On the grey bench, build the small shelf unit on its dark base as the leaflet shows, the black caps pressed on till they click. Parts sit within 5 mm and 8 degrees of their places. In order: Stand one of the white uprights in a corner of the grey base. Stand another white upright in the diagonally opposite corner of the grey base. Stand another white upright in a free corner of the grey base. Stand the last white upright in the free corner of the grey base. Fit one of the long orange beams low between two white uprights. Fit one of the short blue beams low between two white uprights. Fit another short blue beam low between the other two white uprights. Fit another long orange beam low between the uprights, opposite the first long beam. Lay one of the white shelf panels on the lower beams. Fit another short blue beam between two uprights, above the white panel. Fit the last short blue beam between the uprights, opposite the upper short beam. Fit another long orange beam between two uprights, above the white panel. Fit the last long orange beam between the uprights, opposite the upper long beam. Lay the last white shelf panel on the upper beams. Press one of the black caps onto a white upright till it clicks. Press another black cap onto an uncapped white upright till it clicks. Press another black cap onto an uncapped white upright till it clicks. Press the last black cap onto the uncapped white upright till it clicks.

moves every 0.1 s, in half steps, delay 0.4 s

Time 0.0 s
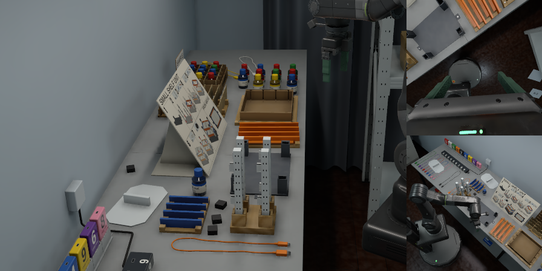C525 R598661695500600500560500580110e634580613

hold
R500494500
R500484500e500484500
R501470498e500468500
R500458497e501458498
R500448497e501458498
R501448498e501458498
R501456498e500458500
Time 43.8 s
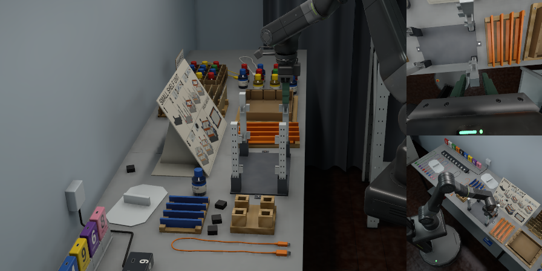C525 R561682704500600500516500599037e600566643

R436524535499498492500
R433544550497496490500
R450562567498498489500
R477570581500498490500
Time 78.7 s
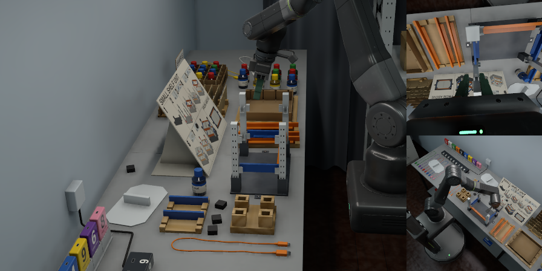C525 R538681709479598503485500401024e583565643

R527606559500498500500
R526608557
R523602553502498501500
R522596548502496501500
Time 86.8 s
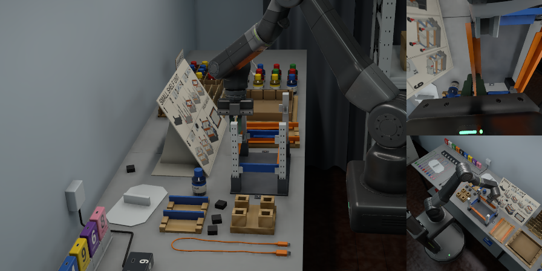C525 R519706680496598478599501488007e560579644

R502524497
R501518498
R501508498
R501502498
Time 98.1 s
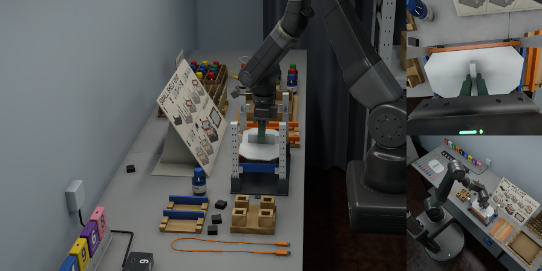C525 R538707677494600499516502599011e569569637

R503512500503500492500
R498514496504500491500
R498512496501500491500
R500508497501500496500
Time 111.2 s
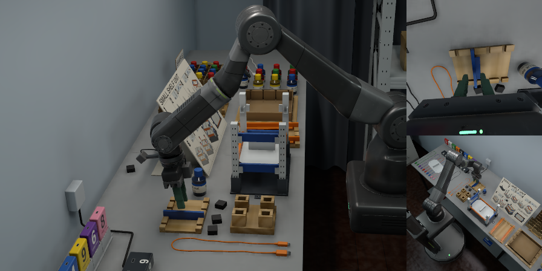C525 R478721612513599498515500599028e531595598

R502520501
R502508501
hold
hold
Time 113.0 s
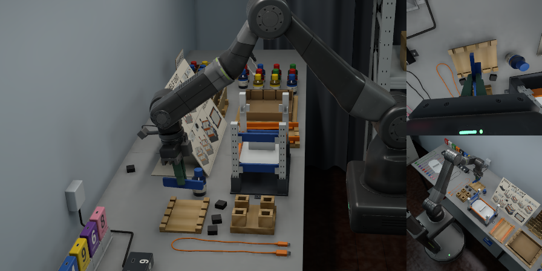C525 R479705618513599496532500595007e538586601

R525468579502562501500
R529468577501562498500
R536468574501562498500
R541470573500562500500
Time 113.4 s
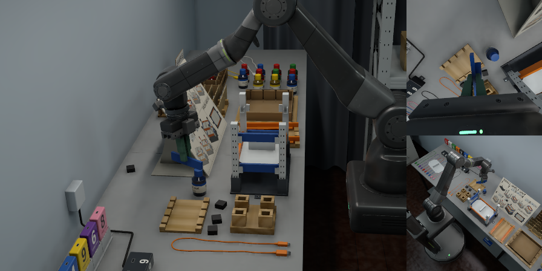C525 R481697636510599490570500571007e543582612

R547468568500562500500
R551468566500562500500
R555468561502560501500
R558468560503560500500
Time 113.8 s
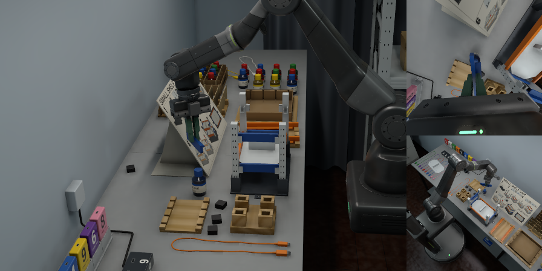C525 R487691651505599487593500537007e549578622

R560468560501562498500
R562468558500562500500
R562468558500560500500
R562468558500560500500
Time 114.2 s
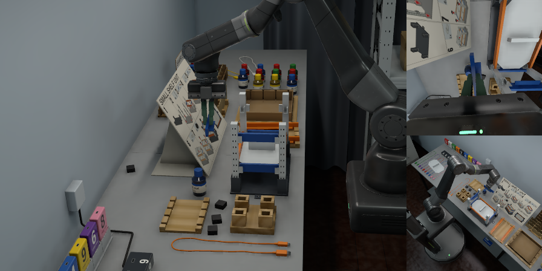C525 R499683668497599486599500485007e559572628

R563468560500560500500
R562468561501562498500
R560468560501562498500
R562470558500560500500
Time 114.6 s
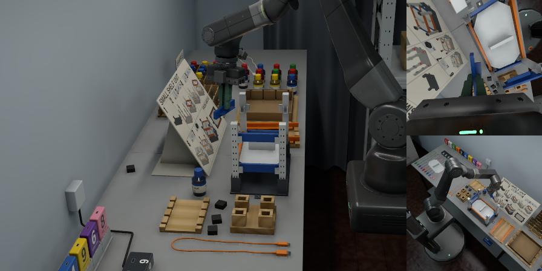C525 R512677681492599488582500442007e570567632

R563470560500560500500
R565474561501562498500
R563488560503562500500
R558504556502558501500
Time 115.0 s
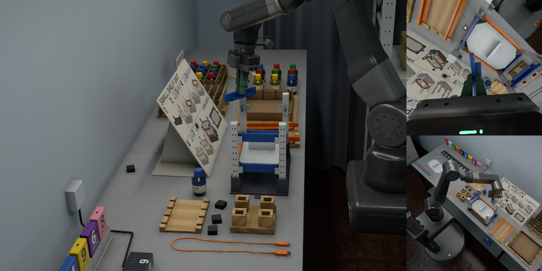C525 R525670694488599493547500411007e579564635

R546530542500544500500
R529552525501528498500
R513558509501512498500
R504548501
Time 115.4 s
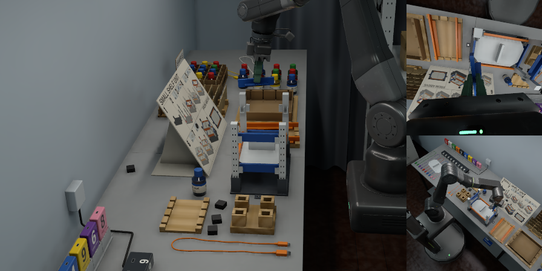C525 R539667708486599500502500400007e586562637

R501526498
R501506498
hold
hold
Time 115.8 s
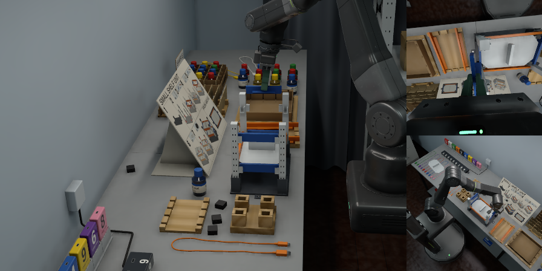C525 R544677713487599502484500401007e585565643

hold
hold
R501498496
hold
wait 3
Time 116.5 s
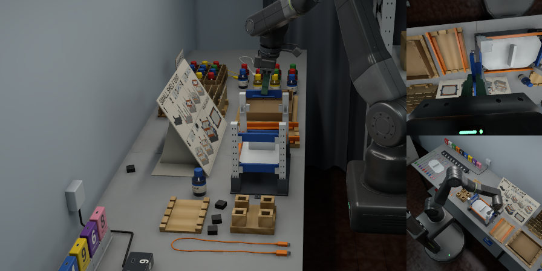C525 R544680713487599502484500401007e584566645

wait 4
R503502492502496501500
R505504486503490502500
R504504483502488501500
R502504484500490500500
R498504489500494500500
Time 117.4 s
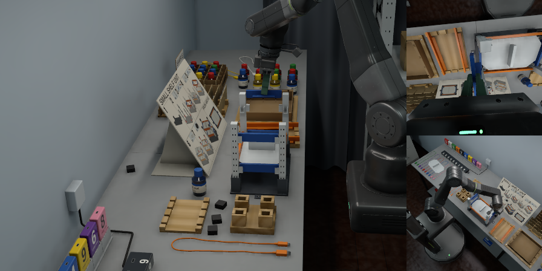C525 R544680713487599502485500401007e584566645

R494502491
R494500488500504500500
R497500483500510500500
R502504484500512500500
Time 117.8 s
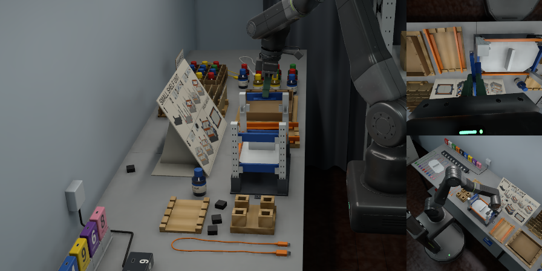C525 R545681710486599502492501400007e585565643

R502508487500512500500
R501518491500508500500
R502524494
R501524498
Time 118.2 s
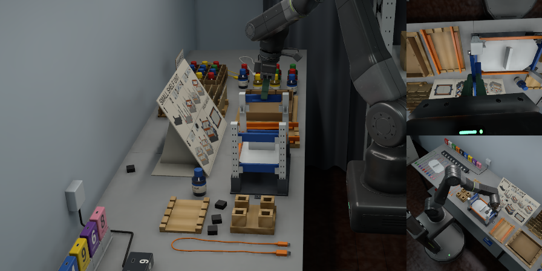C525 R544682708486599503488501401007e584565642

R501518498
R501510498
R502502497
hold
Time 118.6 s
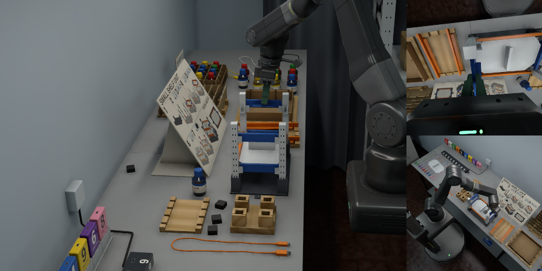C525 R544686707486599503483501401007e583565643

hold
R502502497502500501517
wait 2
R501502498
hold
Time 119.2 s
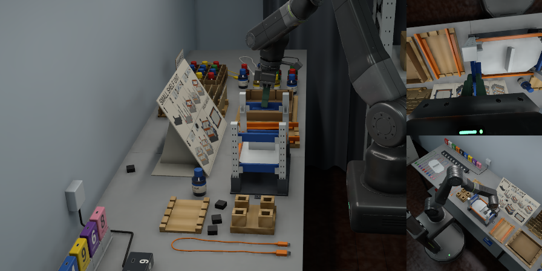C525 R544688707486599503483501401007e582566644

hold
R502494497
R502478497
R501462498
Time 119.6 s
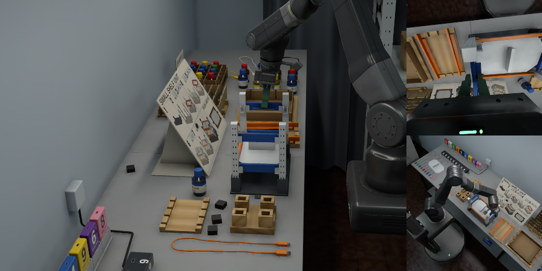C525 R544688707486599504483502401015e582566644

R500456500
R503460507499500502504
R510484531499498502500
R516512558500498503500
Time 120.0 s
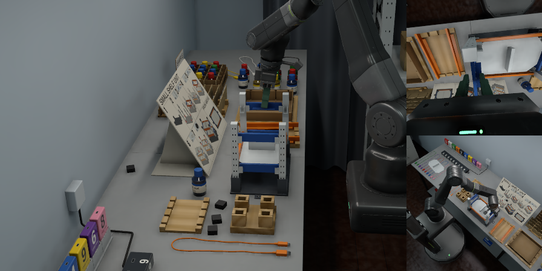C525 R544688707486599504483501401024e583566643

R518548572499498504500
R518576572499496504500
R514598559501496506500
R509608539501496506500
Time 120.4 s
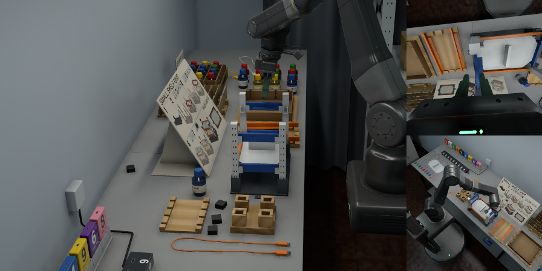C525 R545680710485599503484501401028e585564642

R506610519502496504500
R503606510502498504500
R502582501
R501552498
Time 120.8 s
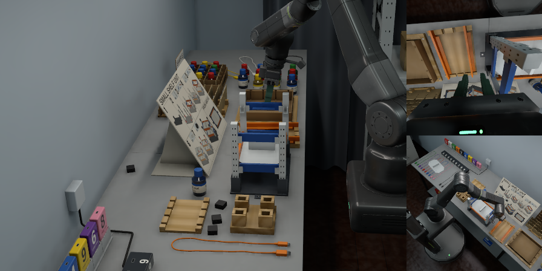C525 R548695725482598502486500401028e582575658

R502522497
hold
R501498498500498500500
hold
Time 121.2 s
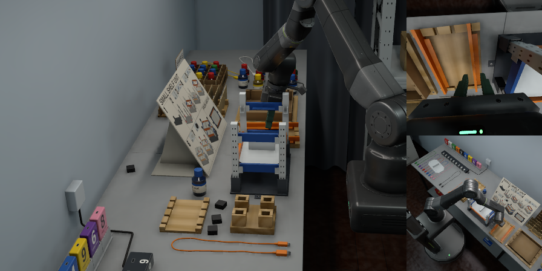C525 R549718728479598502488500401028e577587670

hold
hold
R501512498
R501528498
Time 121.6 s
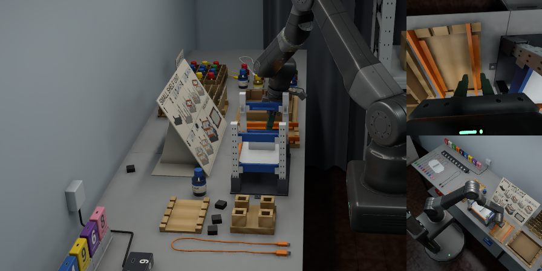C525 R549721728479598502489500401028e576589672

R503536500
R503534500500498500472
R501520498
R501506498
R501500498
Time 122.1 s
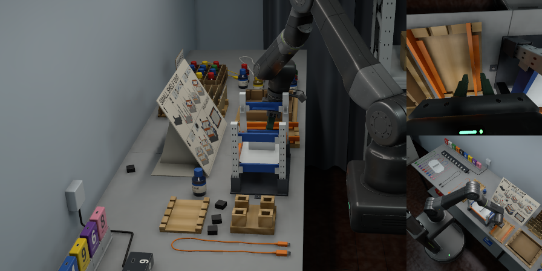C525 R549723728479598502489500401028e575591673

hold
hold
hold
hold
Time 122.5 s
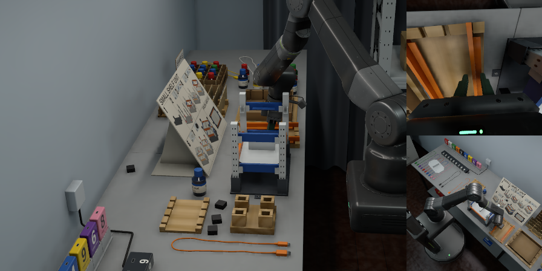C525 R549729728479598502490500401028e574595675

R501486498
R501472498
R502450497
R502430497
R502402497
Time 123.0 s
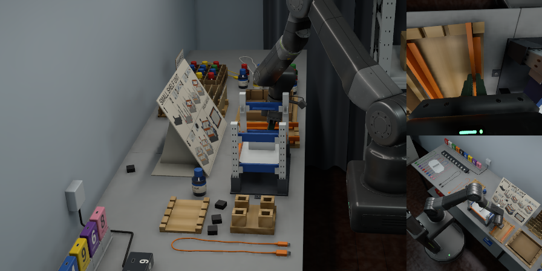C525 R549729728479598502490500401007e574595675

R500382497
R499372494500498500500
R497372493500494500500
R493376485500488500500
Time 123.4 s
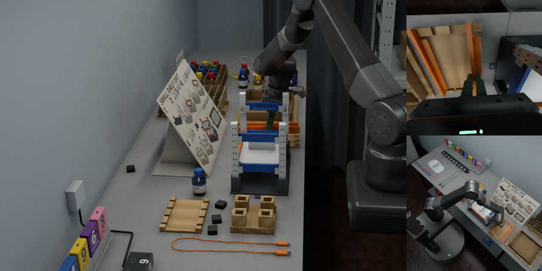C525 R549717728479598502490500401007e576588671

R488380479500480500500
R480392469500468500500
R473408459500456500500
R464430447500448500500
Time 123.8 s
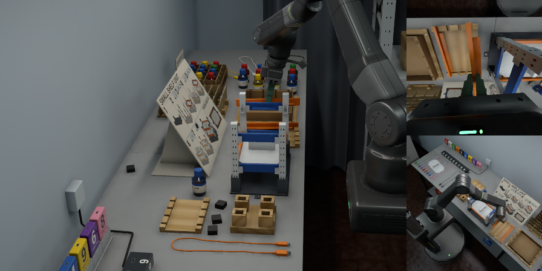C525 R548690727479598502493500400007e583575659

R458450438500442500500
R454468433500438500500
R452478429499438502500
R450484428499438502500
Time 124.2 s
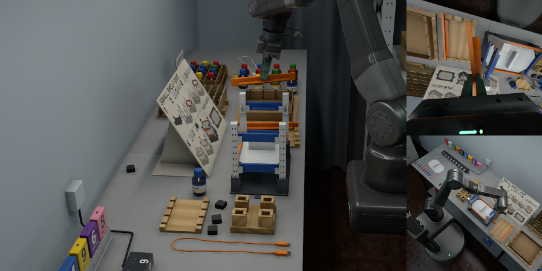C525 R543668720480598496520501402007e587566648

R452490426500438500500
R452498426500440500500
R452504426500440500500
R453518428498442499500
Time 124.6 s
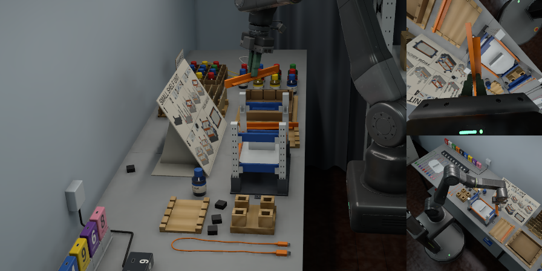C525 R533661706483598488562501421007e585564641

R457532433498446499500
R467552450500460500500
R480568469499474502500
R492564484499488502500
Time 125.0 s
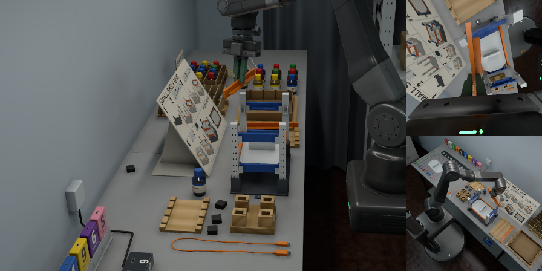C525 R522662690491598482590500457007e580564635

R501548496
R503522500502500501500
R503506500
hold
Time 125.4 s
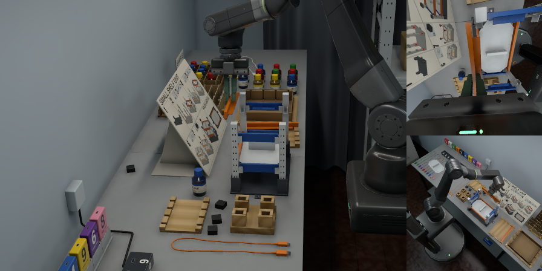C525 R515675681497598479599500483007e572567634

hold
hold
hold
hold
hold
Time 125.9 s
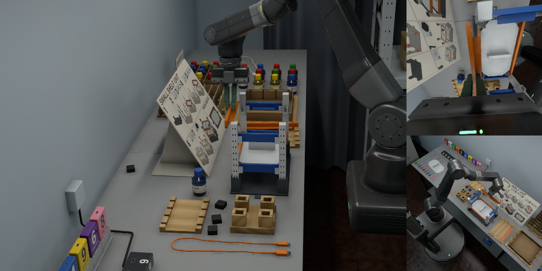C525 R515679681496598480599500483007e569569636

hold
R507500497499496502500
R511502498499492502500
R514502498499494502500
R515502496500494500500
R512502494
R509502491
R510500493500502500500
R515500493500506500500
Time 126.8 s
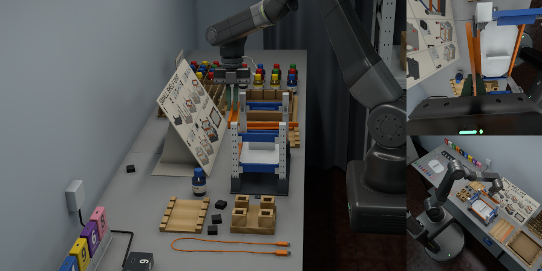C525 R517680681496598479599501487007e570569636

R515504496500508500500
R513510499500506500500
R508516499
R504522498
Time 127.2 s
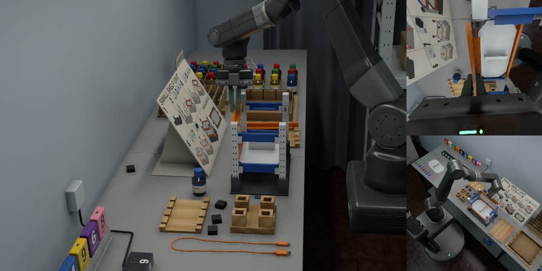C525 R519681680497598479599501489007e570568636

R501524498
R501520498
hold
R504500498
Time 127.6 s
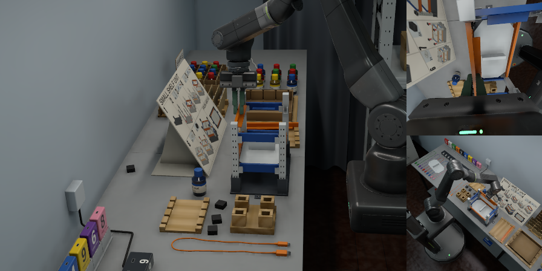C525 R521684680496598479599501484007e571568636

hold
hold
R501500498500500500517
hold
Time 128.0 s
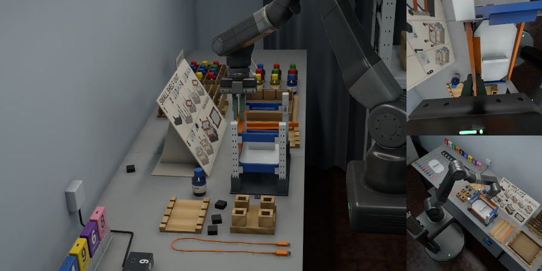C525 R521688680496598479599500484007e569570638

hold
R502498497499500502500
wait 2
R501494498
R501478498
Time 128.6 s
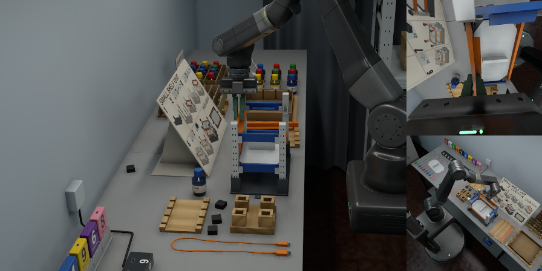C525 R521688680496598479599501484007e569570638

R501458498
R505438503501490498500
R510428514500478497504
R520436541500466497500
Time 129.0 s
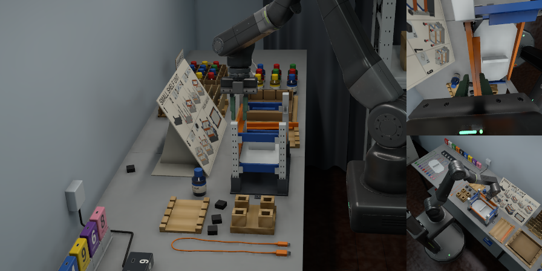C525 R521688680496598479599501484024e569570638

R532452569501458496500
R540470589501454496500
R543484599501454496500
R543494602502456494500
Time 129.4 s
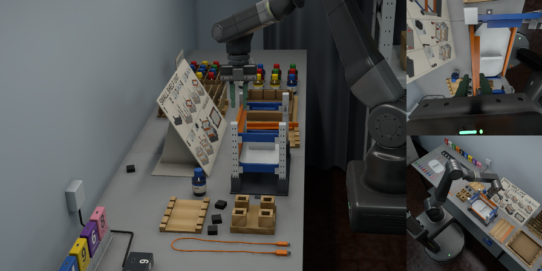C525 R522676681498598479600500492024e573566635

R543502602503456495500
R541512601503454495500
R541522598503454495500
R537534593505454496500
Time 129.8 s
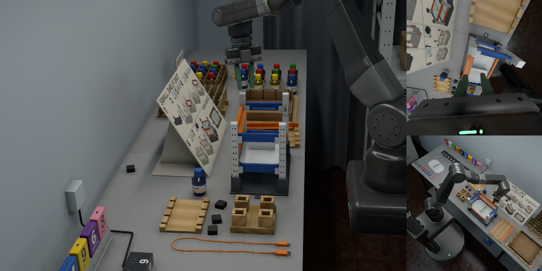C525 R530669700508598480597497525028e573570643

R536546587505452496500
R532562579504452498500
R528574571504452498500
R524584563507454497500
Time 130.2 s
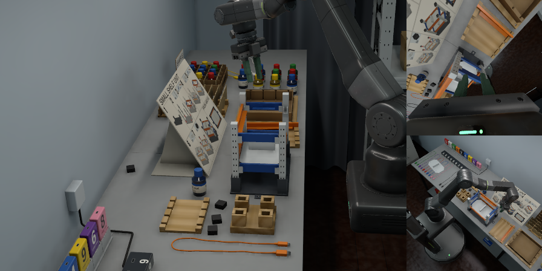C525 R539671722517597486583493556028e571579656

R521592557507456497500
R520596551506456499500
R518596547506458499500
R514592542507460500500
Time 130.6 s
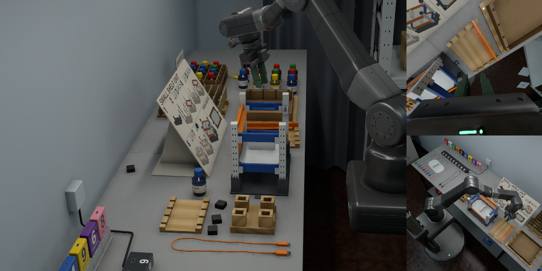C525 R546684740523597495558491581028e569589667

R512584535506464502500
R508564520504476501500
R503544507502488501500
R498520499
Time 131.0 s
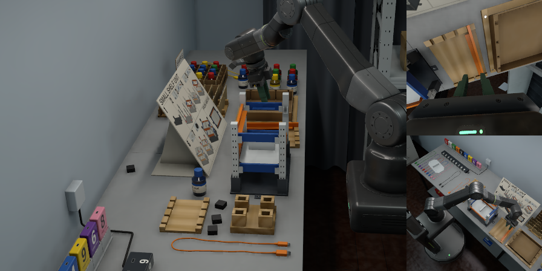C525 R550702751524597505532487594028e567601676

R501506496
hold
hold
hold
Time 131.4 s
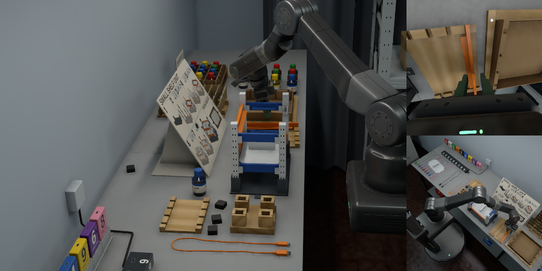C525 R552719758522597513510485598028e566609681

R501514498
R502528497
R504536498
R504532498503502500472
R502522497
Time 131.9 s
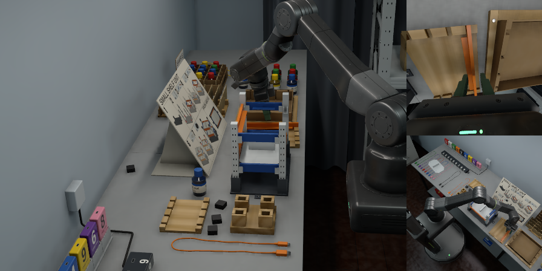C525 R551720758522597513510485598028e566609681

hold
R502500497
hold
hold
